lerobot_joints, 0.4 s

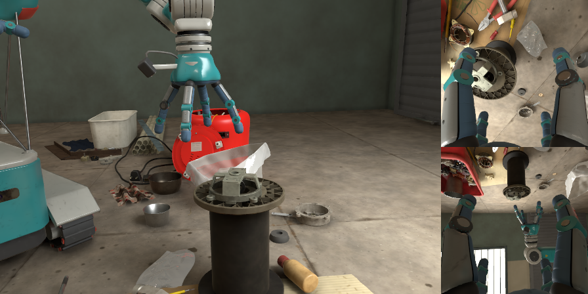R joints 60 47 -75 127 -1 -47 14, 432 -10 421, 49 68 -54, -32 72 61, 126, tips 0 -73 123, 72 0 123, 0 73 123, -72 0 123. L joints 54 41 -37 87 -132 88 -110, 543 263 303, 1 -1 -100, -87 -50 -1, 126, tips 0 73 123, 73 0 123, 0 -72 123, -73 0 123. Torso joints 40. Camera 989 -177 413, -65 72 -23, 75 66 -3
{"right_j1.pos": 60.4, "right_j2.pos": 46.8, "right_j3.pos": -74.6, "right_j4.pos": 127.4, "right_j5.pos": -0.6, "right_j6.pos": -47.5, "right_j7.pos": 13.7, "right_grip.pos": 100, "right_thumb_x.pos": 0.0, "right_thumb_y.pos": -72.8, "right_thumb_z.pos": 123.1, "right_index_x.pos": 72.4, "right_index_y.pos": 0.0, "right_index_z.pos": 123.3, "right_middle_x.pos": 0.0, "right_middle_y.pos": 72.6, "right_middle_z.pos": 123.2, "right_ring_x.pos": -72.4, "right_ring_y.pos": 0.0, "right_ring_z.pos": 123.3, "left_j1.pos": 54.1, "left_j2.pos": 41.2, "left_j3.pos": -36.9, "left_j4.pos": 86.5, "left_j5.pos": -131.8, "left_j6.pos": 87.7, "left_j7.pos": -110.3, "left_grip.pos": 100, "left_thumb_x.pos": 0.0, "left_thumb_y.pos": 72.6, "left_thumb_z.pos": 123.5, "left_index_x.pos": 72.7, "left_index_y.pos": 0.0, "left_index_z.pos": 123.5, "left_middle_x.pos": 0.0, "left_middle_y.pos": -72.5, "left_middle_z.pos": 123.4, "left_ring_x.pos": -73.1, "left_ring_y.pos": 0.0, "left_ring_z.pos": 123.1, "t1.pos": 40.0}

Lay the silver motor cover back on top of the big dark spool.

{"right_j1.pos": 60.5, "right_j2.pos": 46.8, "right_j3.pos": -74.6, "right_j4.pos": 127.4, "right_j5.pos": -0.5, "right_j6.pos": -47.5, "right_j7.pos": 13.7, "right_grip.pos": 100, "right_thumb_x.pos": 0.0, "right_thumb_y.pos": -72.5, "right_thumb_z.pos": 123.2, "right_index_x.pos": 72.3, "right_index_y.pos": 0.0, "right_index_z.pos": 123.3, "right_middle_x.pos": 0.0, "right_middle_y.pos": 72.9, "right_middle_z.pos": 123.1, "right_ring_x.pos": -72.3, "right_ring_y.pos": 0.0, "right_ring_z.pos": 123.3, "left_j1.pos": 51.3, "left_j2.pos": 43.1, "left_j3.pos": -36.4, "left_j4.pos": 93.1, "left_j5.pos": -131.9, "left_j6.pos": 89.3, "left_j7.pos": -107.3, "left_grip.pos": 100, "left_thumb_x.pos": 0.0, "left_thumb_y.pos": 72.5, "left_thumb_z.pos": 123.6, "left_index_x.pos": 72.5, "left_index_y.pos": 0.0, "left_index_z.pos": 123.6, "left_middle_x.pos": 0.0, "left_middle_y.pos": -72.4, "left_middle_z.pos": 123.5, "left_ring_x.pos": -73.0, "left_ring_y.pos": 0.0, "left_ring_z.pos": 123.2, "t1.pos": 39.8}
